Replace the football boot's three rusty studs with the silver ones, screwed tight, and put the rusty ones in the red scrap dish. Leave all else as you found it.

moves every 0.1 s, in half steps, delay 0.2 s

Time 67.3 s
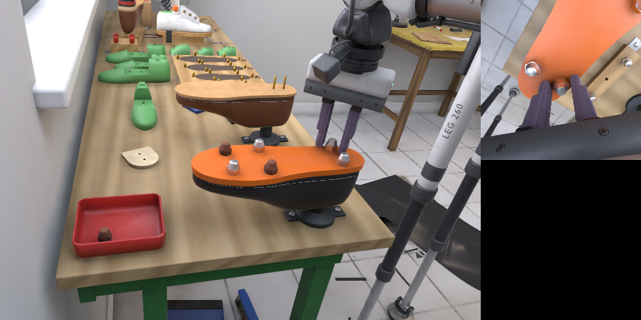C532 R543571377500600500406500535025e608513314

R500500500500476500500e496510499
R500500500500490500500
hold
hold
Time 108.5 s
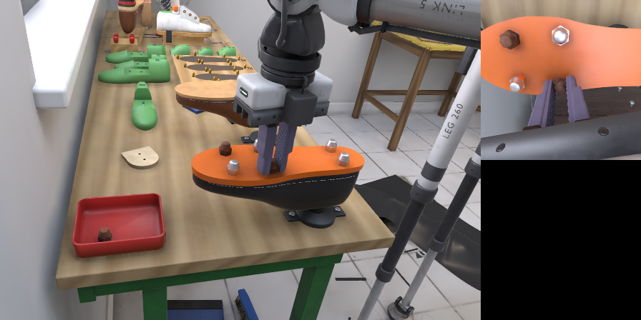C532 R518571358500600500583500556015e598514317

R500500498500378500500e502498500
R500500498498378500500e500500500
R500500498498380500500
R500500498500380500500e499510496
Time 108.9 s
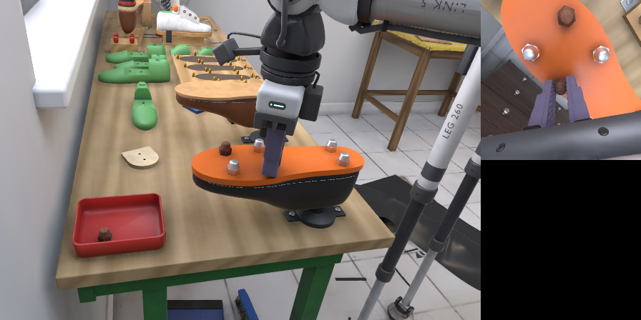C532 R518571358500600500514500599015e598514318

R500500498500378500500e500506498
R500500498500378500500e500500500
R500500498498378500500e500500500
R500500498498378500500
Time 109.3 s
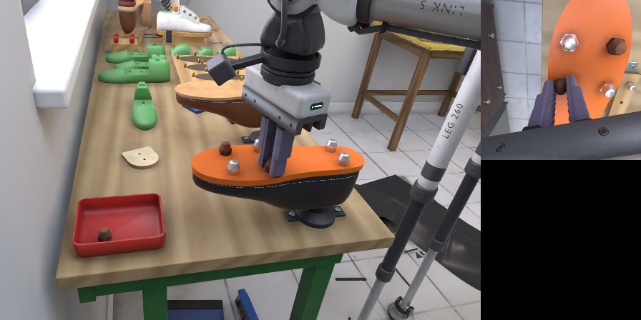C532 R518571358500600500436500577015e598515317

R500500498500378500500e500502500
R500500498500378500500e500502500
R500500498498382500500
R500500498498400500500
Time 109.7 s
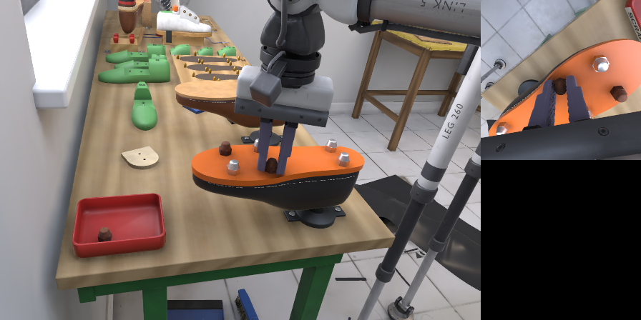C532 R518571358500600500400500504015e598514317

R500500498498424500510e505480505
R500500498500456500500
hold
hold
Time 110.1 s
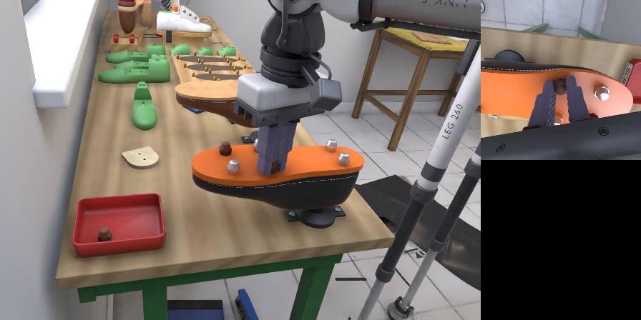C532 R518571358500600500420500440015e599512318

R500500498
hold
R500500500500508500500
R500500500500544500500
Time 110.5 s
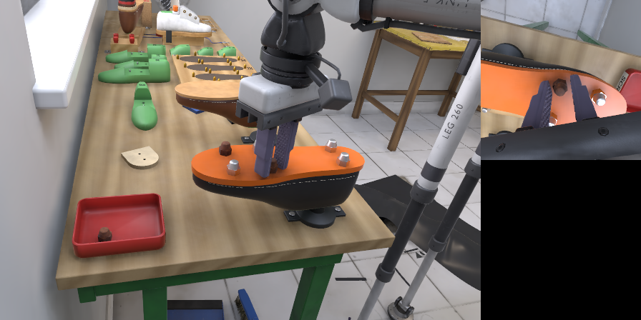C532 R518571357500600500425500433025e599511318

R500500502500584500500
R500500502500608500500
R500500500500614500500
R500500500500616500500
